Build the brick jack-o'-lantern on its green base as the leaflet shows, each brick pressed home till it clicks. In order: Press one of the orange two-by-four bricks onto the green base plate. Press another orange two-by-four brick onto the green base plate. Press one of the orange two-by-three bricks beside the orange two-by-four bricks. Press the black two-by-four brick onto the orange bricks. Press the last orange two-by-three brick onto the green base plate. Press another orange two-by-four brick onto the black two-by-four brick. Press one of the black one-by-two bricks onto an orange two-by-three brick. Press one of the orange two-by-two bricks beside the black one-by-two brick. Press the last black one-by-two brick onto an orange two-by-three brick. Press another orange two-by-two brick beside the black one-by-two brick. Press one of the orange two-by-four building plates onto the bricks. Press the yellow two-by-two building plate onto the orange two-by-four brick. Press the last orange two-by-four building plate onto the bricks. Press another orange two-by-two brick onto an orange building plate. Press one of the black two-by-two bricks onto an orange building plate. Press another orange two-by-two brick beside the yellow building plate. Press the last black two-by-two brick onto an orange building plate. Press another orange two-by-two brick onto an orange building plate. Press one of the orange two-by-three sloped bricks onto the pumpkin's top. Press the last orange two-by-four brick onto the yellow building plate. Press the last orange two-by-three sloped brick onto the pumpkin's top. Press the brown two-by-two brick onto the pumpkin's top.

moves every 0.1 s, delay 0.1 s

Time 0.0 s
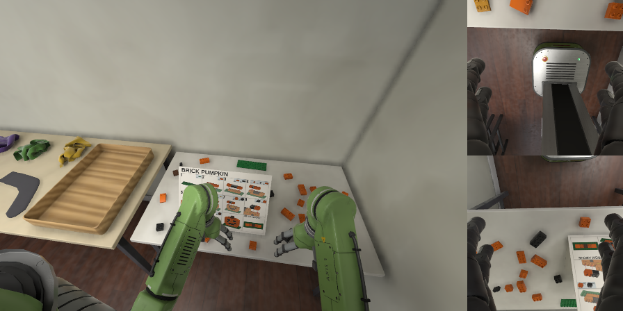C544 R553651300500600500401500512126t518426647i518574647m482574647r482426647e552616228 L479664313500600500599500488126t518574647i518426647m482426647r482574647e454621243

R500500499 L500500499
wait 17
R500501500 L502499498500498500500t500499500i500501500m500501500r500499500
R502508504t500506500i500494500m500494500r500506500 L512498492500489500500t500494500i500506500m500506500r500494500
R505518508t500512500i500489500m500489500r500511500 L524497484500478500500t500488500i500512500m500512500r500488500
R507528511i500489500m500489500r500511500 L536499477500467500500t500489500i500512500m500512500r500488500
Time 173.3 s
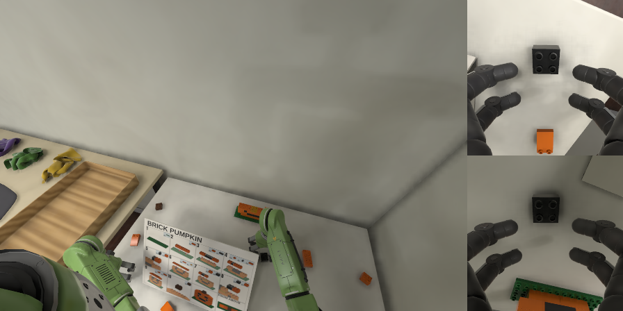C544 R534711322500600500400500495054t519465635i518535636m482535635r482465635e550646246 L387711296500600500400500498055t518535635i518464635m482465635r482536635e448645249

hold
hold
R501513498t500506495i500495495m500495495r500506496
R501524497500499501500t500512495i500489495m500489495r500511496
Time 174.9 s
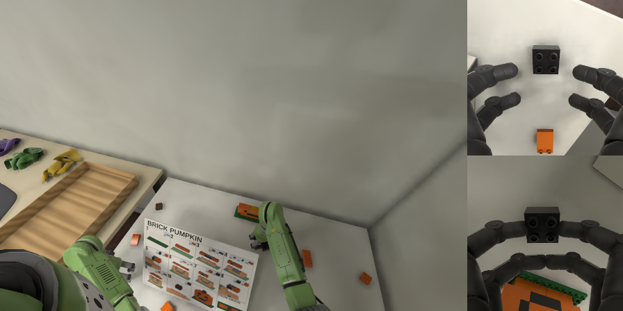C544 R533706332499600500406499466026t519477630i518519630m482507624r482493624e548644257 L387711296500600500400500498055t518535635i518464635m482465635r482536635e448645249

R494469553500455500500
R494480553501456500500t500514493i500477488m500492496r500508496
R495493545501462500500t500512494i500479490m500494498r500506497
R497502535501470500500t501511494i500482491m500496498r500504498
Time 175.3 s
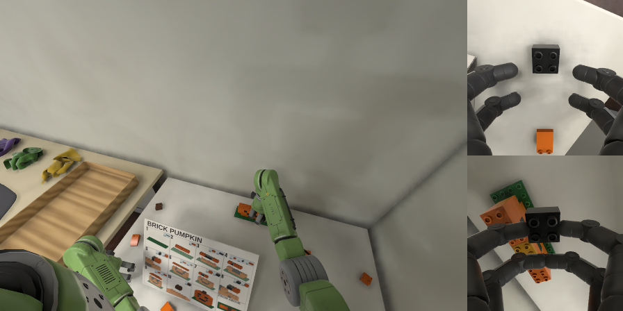C544 R530693355500600499446499416026t518478631i518520631m482506625r482494626e544631279 L387711296500600500400500498055t518535635i518464635m482465635r482536635e449645248

R499506519501483500500t501510495i500483492m500498499r500502499
R500505506t501509496i500485493m500499500r500501499
Rt500508497i500486494m500500501
R501501498i500487494m500501500r500499500
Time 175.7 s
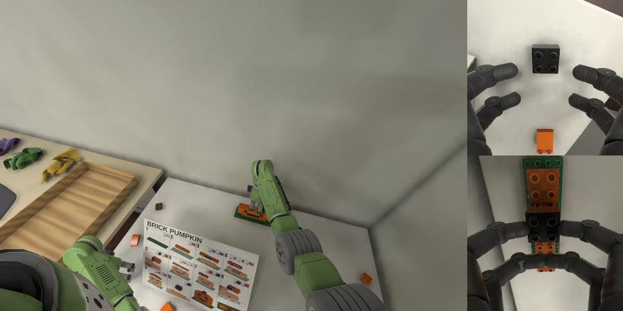C544 R529694365500600499472499404026t519478631i518520631m482506626r482493626e542624289 L387711296500600500400500498055t518535635i518464635m482465635r482536635e449644248

Rt500507496m500501500
R501500499501500500500i500488495m500501500r500499501
Ri500489495
Ri500488494
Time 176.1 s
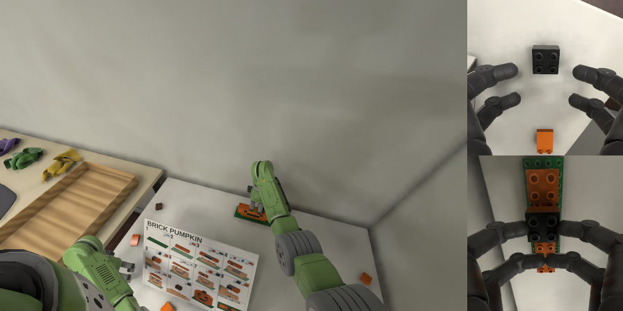C544 R529695365500600500472500404026t519477631i518519631m482507627r482492627e542624289 L387711296500600500400500498055t518535635i518464635m482465635r482536635e449645248

R501500498t499508496i500487494m500499500r500502499
R501505498
R501510497
R502511497
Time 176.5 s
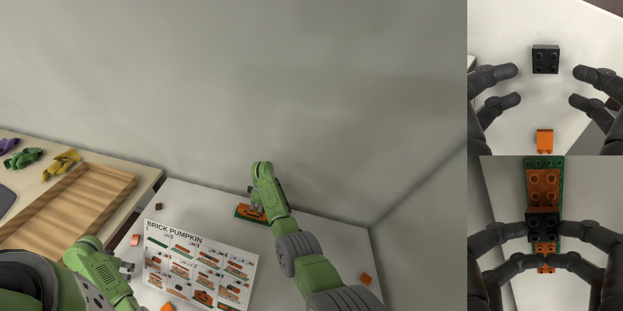C544 R529696365500600500472500404026t518477631i518519631m482507627r482493627e543625289 L387711296500600500400500498055t518535635i518464635m482465635r482536635e449645248

R502509499
R502506499
R501505498
R501508498
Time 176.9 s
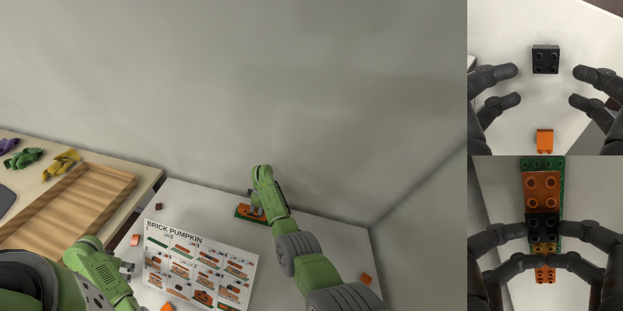C544 R529700364500600500472500404026t518477631i518519631m482507627r482493627e543625289 L387711296500600500400500498055t518535635i518464635m482465635r482536635e449645248

R501511497
R501510497
Rt500509497i499485494m500498498r500502498
Rt500511497i499484494m500496498r500504498
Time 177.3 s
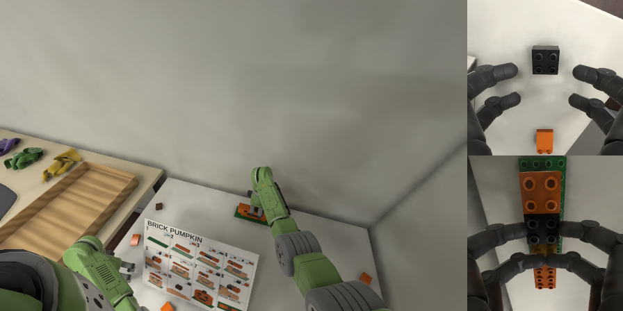C544 R529702365500600501472501404026t518477630i518519630m482507627r482493627e543625290 L388711296500600500400500498055t518535635i518464635m482465635r482536635e449645249

R501506497t500511496i499483493m500495497r500505497
Rt500509497i499487495m500497498r500503498
R501503498t500503499i500495498m500499499r500501499
R500501498t500499500i500500501m500501500r500499500
R500500498t500498500i500501500m500502500r500498500
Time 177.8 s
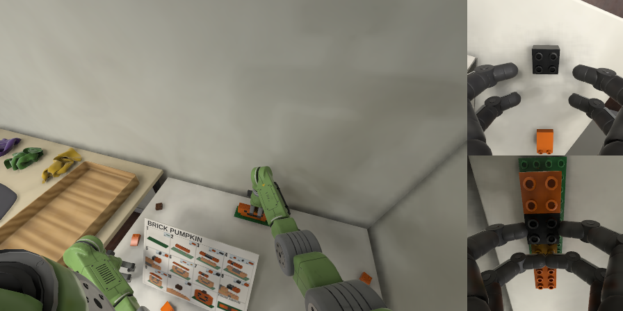C544 R529702365501600500472500404027t518477630i518520630m482506626r482493626e542625290 L387711296500600500400500498055t518535635i518464635m482465635r482536635e449645249

Rt500498500i500501500m500503500r500497500
R501499499t500498500i500502500m500503500r500497500
R501496499t500495501i500506500m500508501r500492501
R501486499t500491501i500513501m500518503r500482503
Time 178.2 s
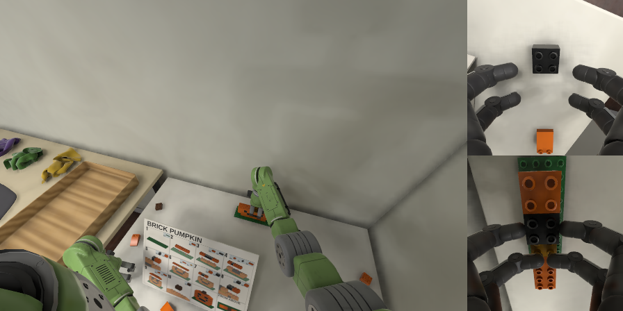C544 R529702364500600500472500404032t518474630i518522630m482510626r482490626e542625289 L387711296500600500400500498055t518535635i518464635m482465635r482536635e449645248

R504477496501499500500t500490506i500516508m500523508r500477508
R521476485500494500500t501492506i500511507m500519508r500481508
R539480472500489500500t501498503i500504503m500512505r500488505
R549486465499486500500m500505502r500495502
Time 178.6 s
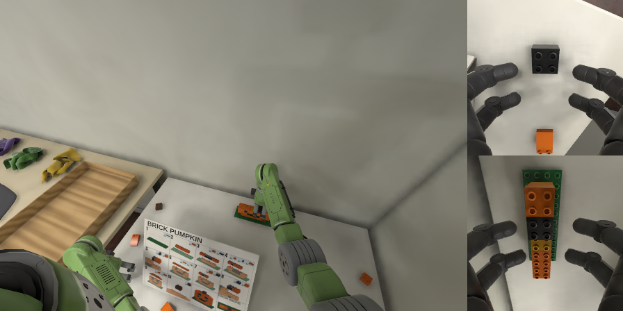C544 R535693360500600501477501403058t518463636i518537637m482532634r482468634e545628285 L388711296500600500400500498055t518535635i518464635m482465635r482536635e449645248

R552492462499485500500m500503501
R552500463499485500500
R552506463499484500500r500499500
R552508463498484499500
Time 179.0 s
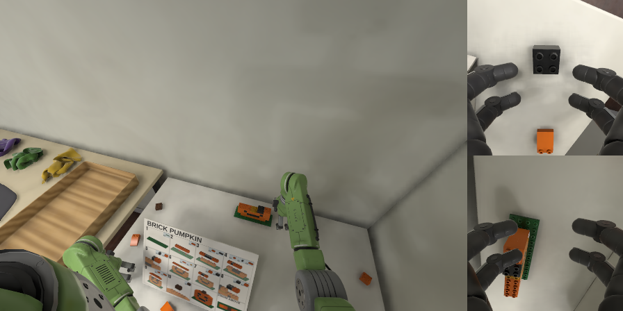C544 R556691346499600501499501400055t519465635i518535635m482535635r482465635e553635270 L387711296500600500400500498055t518535635i518464635m482465635r482536635e448645249

R552509463499485499500t500500501
R552510464499485499500
R552511463499485499500
R551511464499485499500
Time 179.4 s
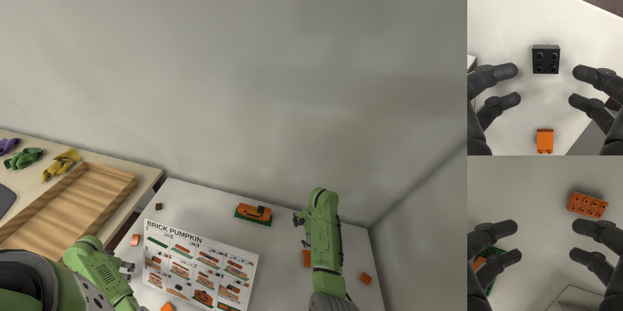C544 R578695331499600501521501402055t519465636i518535635m482536635r482465635e559638257 L387711296500600500400500498055t518535635i518464635m482465635r482536635e448645249

R551512463499485500500
R551513464500485500500
R551514464500485499500
R550515464499485499500
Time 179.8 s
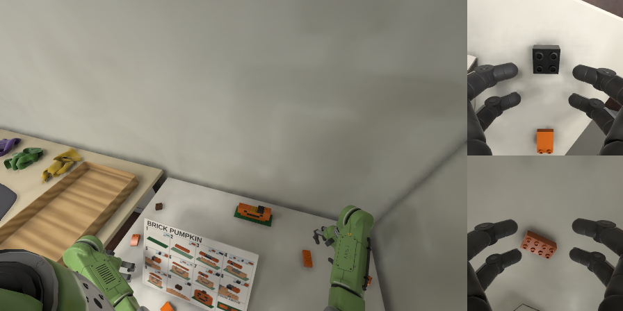C544 R599700316498600501542501409055t519465636i518535635m482536635r482464635e562640250 L387711296500600500400500498055t518535635i518464635m482465635r482536635e448645249

R550515464499485499500
R550517464500485499500
R548517465500485499500
R541515471500488499500
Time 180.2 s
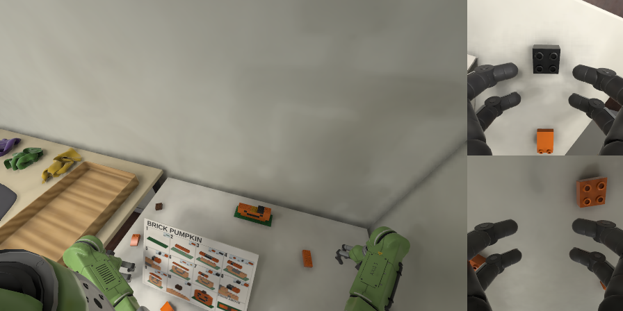C544 R620707302498600500561501421055t519465636i518535635m482536635r482464635e566640247 L387711296500600500400500498055t518535635i518464635m482465635r482536635e448645249

R531513477500491499500
R518508487500495498500
hold
hold
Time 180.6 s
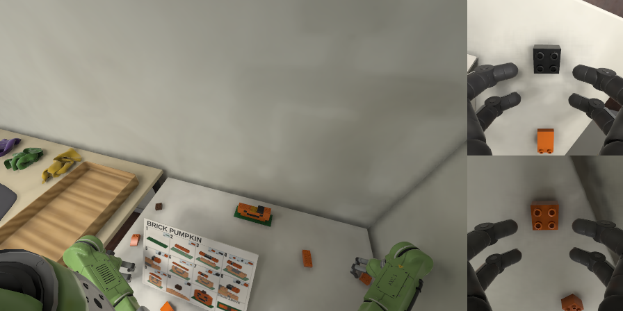C544 R631712294499600500569501428055t519465636i518535635m482536635r482464635e571640247 L387711296499600500400499498055t518535635i518464635m482465635r482536635e448645249

hold
R499499499500500500500
R500501499t500502497i500497496m500497496r500503496
R499512500t500508495i500492495m500492495r500509495
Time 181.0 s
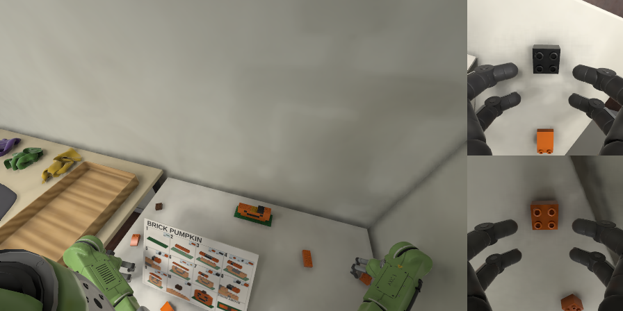C544 R632712294500600500569500428055t519465636i518535635m482535635r482465635e572640247 L387711296500600500400500498055t518535635i518464635m482465635r482536635e448645249

R498521501500501500500t500511495i500488496m500488496r500512496
R498518501i500489498m500489498r500511498
R499509500i500489500m500489500r500511500
Rt500502500i500489500m500489500r500510500
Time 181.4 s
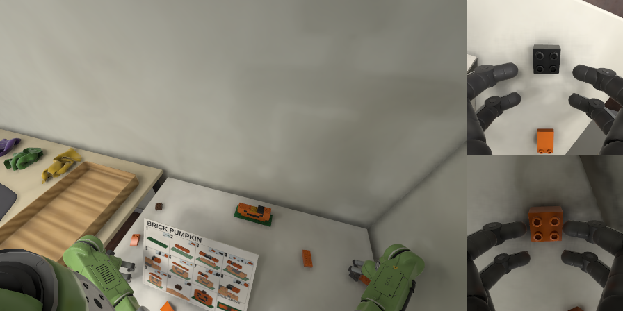C544 R631719295499600500569500427032t519476630i518524631m482524631r482476631e572641248 L387711296499600500400499498055t518535635i518464635m482465635r482536635e448645249

R500500499t500507500i500498500m500495500r500505500
Rt500499500i500499499
R500499499t500505497i500492495m500494496r500506496
R500494499t500508495i500481490m500486491r500514492
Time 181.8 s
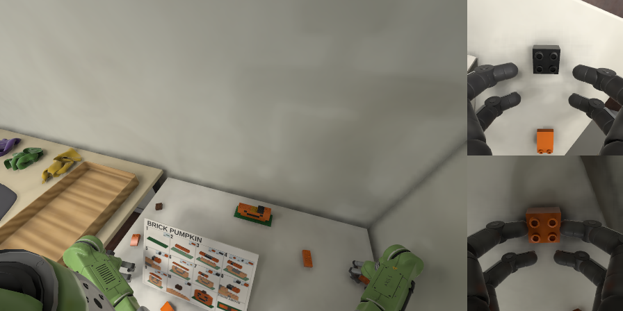C544 R631719295500600500569500427029t519476631i518521631m482517631r482483631e572641248 L387711296500600500400500498055t518535635i518464635m482465635r482536635e448645249

R496487503500502500500t500514493i500477487m500481488r500519488
R473479518500508500500i500479489m500486492r500514492
R449474533500514500500t499517493i500476488m500490496r500511496
R441476537500515500500r500510496
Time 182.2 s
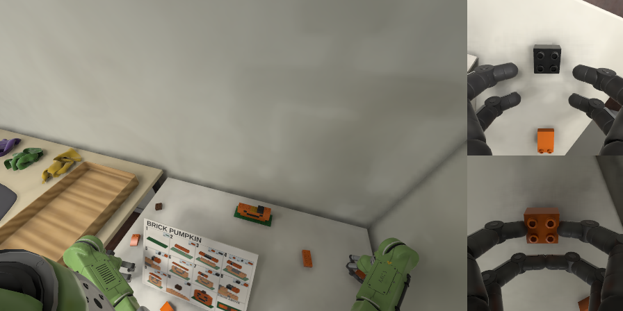C544 R623712300500600500563500422026t519477630i518519630m482506624r482494624e569641247 L387711296499600500400499498055t518535635i518464635m482465635r482536635e448645249

R445480536500515500500
R447482535500515501500t500515492i500477487m500491495r500508495
R448483534500514501500t501512493i500480489m500494497r500506496
R448484534500514501500t501511495i500482491m500496499r500504498
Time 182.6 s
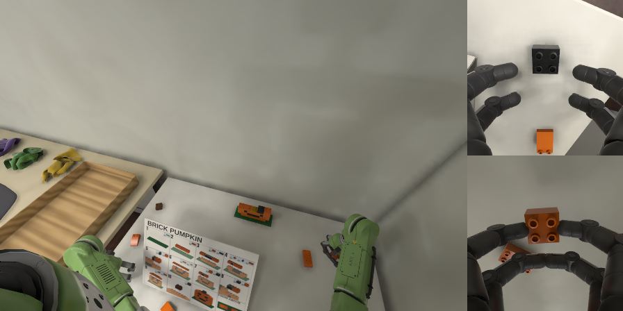C544 R600704315501600500545499411026t517478631i518519632m482506626r482494626e562641248 L387711296500600500400500498055t518535635i518464635m482465635r482536635e449645249

R448484535501515501500t501509495i500484492m500498499r500502499
R447484535501515501500t500509496i500485493m500499500r500501499
R446485535501514501500t500508496i500487494m500500501r500500499
R447487535500514501500m500501500r500499500
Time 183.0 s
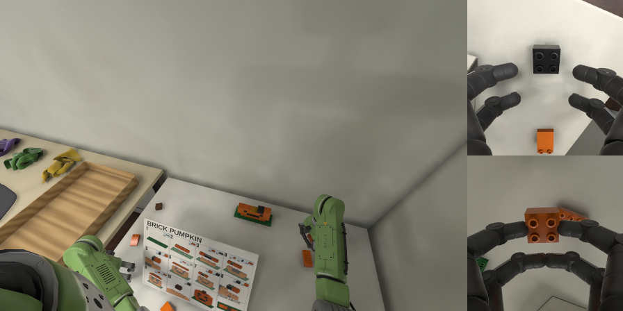C544 R578697330501600500525499403026t518477631i518519632m482506626r482493627e559639254 L387711296499600500400499498055t518535635i518464635m482465635r482536635e448645249

R447488535500515502500t500507497i500488495m500501501
R447488535501515502500
R447489534501514501500
R447489535501514501500
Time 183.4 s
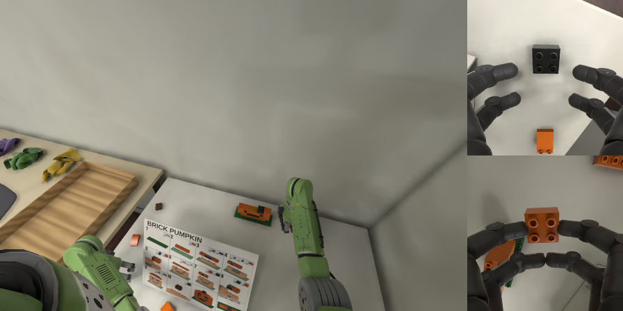C544 R555693344500600499504499400026t518477631i518519632m482507627r482492627e554636266 L387711296499600500400499498055t518535635i518464635m482465635r482536635e448645249

R447491535501515501500
R447497535500515501500
R449503534500514500500
R456506529501512500500
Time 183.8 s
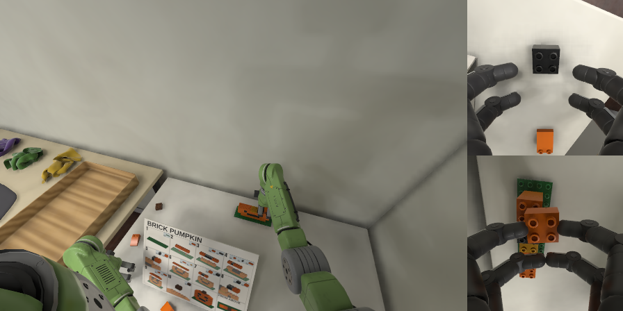C544 R533691359500600499482499402026t518477631i518519632m482508628r482492627e546629282 L387711296499600500400499498055t518535635i518464635m482465635r482536635e449645249

R467507521502509501500
R483507511502505501500
R495505503
hold
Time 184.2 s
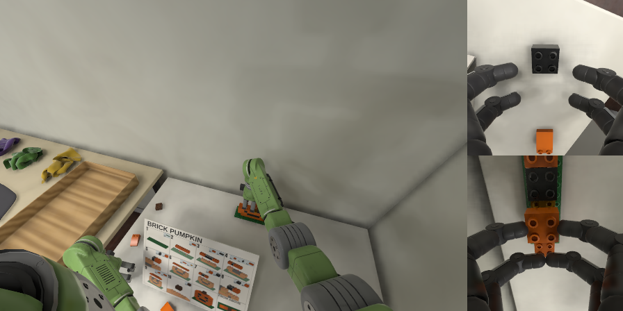C544 R521694366501600499472499404026t518477631i518519632m482508628r482492627e539621292 L388711296500600500400500498055t518535635i518464635m482465635r482536635e449645248

hold
hold
hold
R502506499
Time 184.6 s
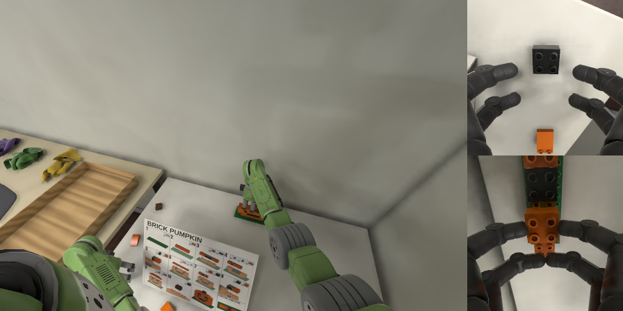C544 R521695367500600500472500404026t518477631i518519632m482508628r482492627e538621292 L387711296500600500400500498055t518535635i518464635m482465635r482536635e449645248

R503511498500501500500
R504511498
R504508498
R502507498
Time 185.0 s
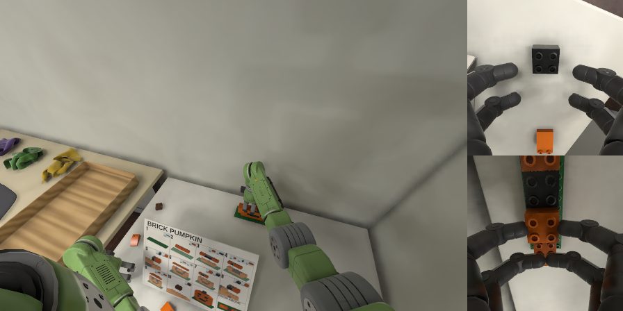C544 R522699367500600500471500404026t518477631i518519632m482508628r482492627e539621293 L387711296500600500400500498055t518535635i518464635m482465635r482536635e449645248

R501505498
R501507498i499488494
R501511497i499488494
R501511497i499488495m500499499r500501500
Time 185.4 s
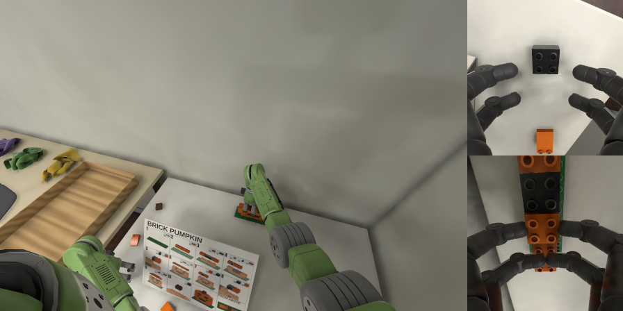C544 R522701367500600500471500404026t518477631i518519631m482508628r482492627e539621293 L387711296500600500400500498055t518535635i518464635m482465635r482536635e449645249

R501507497500500501500t500509497i499486494m500497498r500503499
Rt500510497i499483494m500495497r500505498
Rt500511496i499482493m500494497r500505497
R501506497t500508497i499486495m500496498r500503498 L500502500t500498498i500503496m500503496r500497496
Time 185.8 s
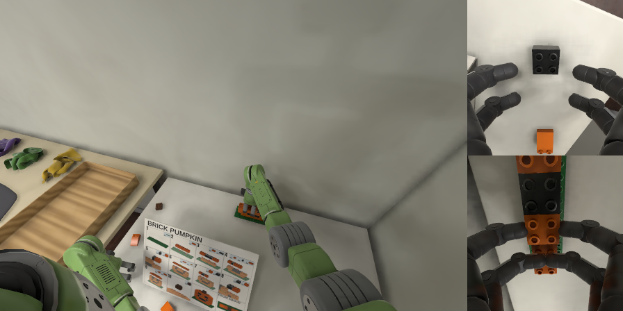C544 R522702367500600501471501404026t518477630i518519630m482506627r482494627e539621294 L387711296500600500400500498055t518535635i518464635m482465635r482536635e449645249

R501504498t500503499i500495498m500499499r500501499 L500513500t500492496i500508495m500508495r500491496
R501501499500500500500t500499500i500500501m500501500r500499500 L501523499500499499500t500489496i500512496m500512496r500488496
R500500499t500498500i500501500m500502500r500498500 L501519499i500511498m500511498r500489498
Rt500498500i500501500m500503500r500497500 L500509499t500495499i500511499m500511499r500490499
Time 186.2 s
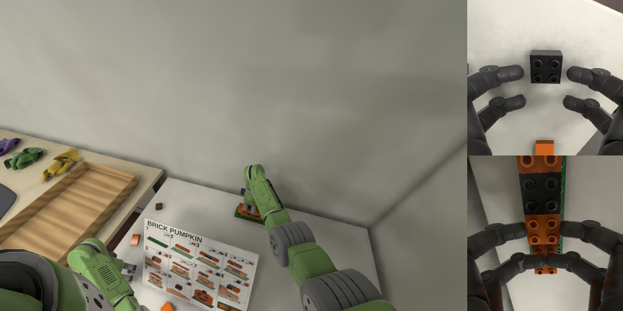C544 R522702367501600500471501404028t518476630i518520630m482507627r482493627e539621294 L387718296501600500400501498038t518526631i518473631m482473631r482527631e448645249

Rt500498500i500502500m500503500r500497500 L500502499t500497500i500511500m500511500r500489500
R501496499t500495502i500505500m500508501r500492501 Lt500493500i500505500m500505500r500495500
R501486498t500491501i500512500m500518503r500482503 Lt500501500i500499500m500505500r500495500
R503477495t500489506i500516507m500523507r500477507 L501499499t500498498i500505497m500503498r500497498
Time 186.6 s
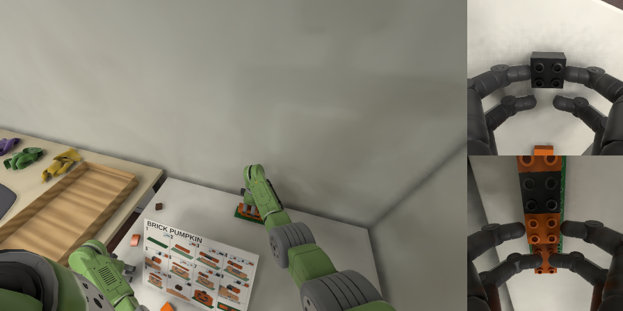C544 R522701367500600500471500404036t518472631i518524630m482512627r482488627e539621293 L387719296501600500400500498028t518523632i518480632m482483631r482517631e448646249

R512476480i500511506m500520507r500481507 L501494499t500494495i500515492m500511493r500489493
R522480463t500498503i500505503r500488505 L502483502t500487493i500522488m500517489r500483489
R528489450t500501501 L507460516500497501500t500486493i500521488m500516490r500484490
R530498447i500499499m500502501 L512440530500494500500t500483493i500524488m500512495r500488495
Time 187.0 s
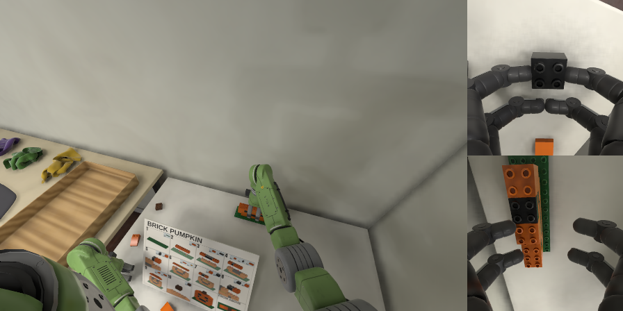C544 R528692356500600502471501404057t518464635i518536636m482534635r482466634e543629282 L388714297501600500400501497026t518523630i518482630m482493624r482507624e448645249

R530507447 L514435535500492500500
R529513450 L514440534500493499500
R524515457 L514443533500493499500t501485492i500523487m500510494r500490494
R518514467 L514443531500493499500t501487494i500520489m500507496r500493496
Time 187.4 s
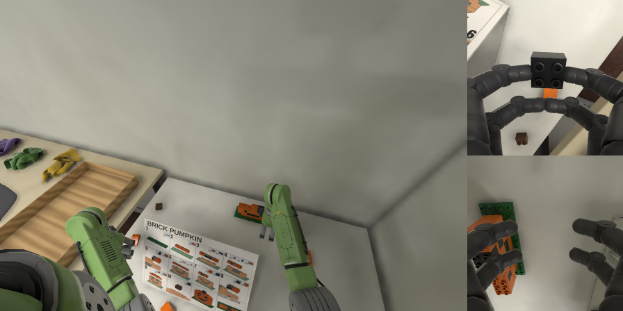C544 R540695336500600501471501404055t518465636i518536635m482535635r482465635e549639261 L393688311500600500401500487026t518523631i518481631m482494627r482506627e445641254

R510508481e503505487 L515442530500493499500t501489495i500518491m500505497r500495497e490470523
L515442529500493499500t500490495i500516492m500503498r500497498
L516442528500493500500t500491496i500514493m500502499r500499499
R501501499 L518448529500493500500t499492496i500513494m500501500r500499500
